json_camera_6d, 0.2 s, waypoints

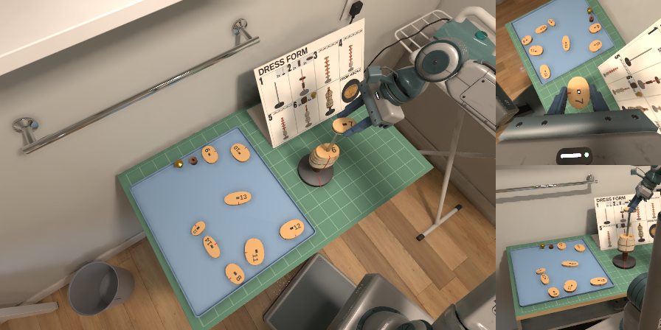R 241 -102 667, -49 40 77, -16 -91 37, 41. Camera 893, 1 -38 -92
{"arm": {"position": [0.241, -0.102, 0.667], "rotation": [-0.858, -0.063, -0.510, -0.155, -0.914, 0.374], "gripper": 0.041}}

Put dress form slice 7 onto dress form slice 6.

{"arm": {"position": [0.240, -0.099, 0.672], "rotation": [-0.858, -0.063, -0.510, -0.156, -0.914, 0.374], "gripper": 0.031}}
